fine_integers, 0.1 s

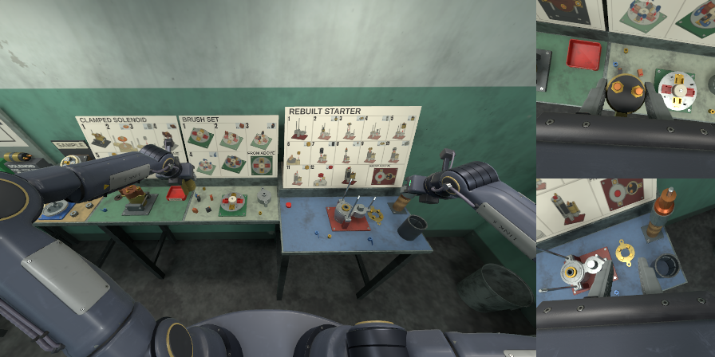R 484 -474 258, 56 -15 -82, -25 -97 0, 33. L 592 319 210, 52 3 -85, 6 -100 0, 49. Base. Head 0 45. Camera 54 0 749, 71 0 -71, 0 -100 0
48352,-47381,25751,28976,-3749,9211,3349,59227,31860,20952,-30049,-952,-8454,4905,0,0,0,16,7860

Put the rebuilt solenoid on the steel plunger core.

48341,-47384,25751,29001,-3737,9202,3349,59050,30205,22386,-29415,-3512,-8259,3928,-1,0,-2,18,7859
